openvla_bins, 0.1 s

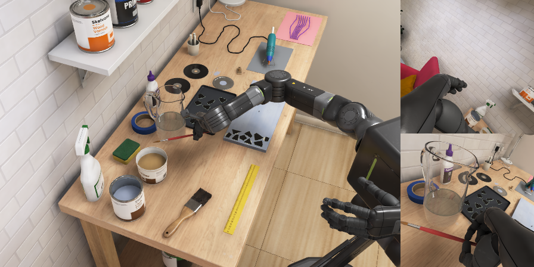R -21 6 1513, -32 66 68, 1 -71 70, 0, tips 18 36 106, 19 52 108, 6 44 66, -10 41 60, -21 40 54. L 302 123 847, -61 -40 69, 79 -34 50, 96, tips 15 12 123, 21 -106 124, 4 -106 125, -13 -107 122, -28 -104 102. Camera 2055, 1 -70 -71

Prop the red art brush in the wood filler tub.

130 123 123 131 128 122 0 128 128 128 128 128 128 128 128 128 128 128 128 128 128 128 128 128 128 128 128 128 255 128 128 128 128 128 128 128 128 128 128 128 128 128 128 128
